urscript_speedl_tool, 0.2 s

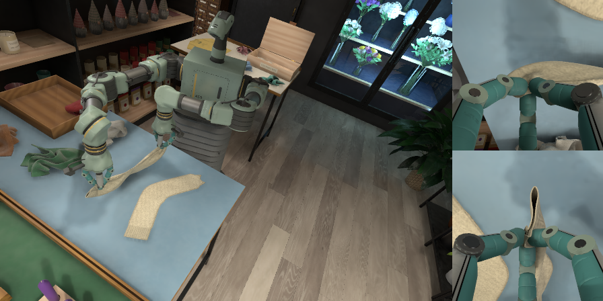R -281 738 552, 0 99 -11, -44 10 89, 3, tips 0 -10 144, 7 4 143, -8 4 144. L -114 737 796, 0 100 0, -11 0 -99, 3, tips 0 10 144, 8 -4 143, -8 -4 143. Base. Camera 857, 14 66 74, 98 -21 0

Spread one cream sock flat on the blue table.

speedl(in_tool([-0.043, -0.068, -0.050, 0.13, 0.07, 0.00]), a=5) # right
rq_move(252) # right
set_thumb([0.000, 0.000, 0.000]) # right
set_index([0.000, 0.000, 0.000]) # right
set_middle([0.000, 0.000, 0.000]) # right
speedl(in_tool([0.074, 0.027, -0.059, 0.00, 0.00, 0.00]), a=5) # left
rq_move(254) # left
set_thumb([0.000, 0.000, 0.000]) # left
set_index([0.000, 0.000, 0.000]) # left
set_middle([0.000, 0.000, 0.000]) # left
set_base([0.000, 0.000, 0.00])
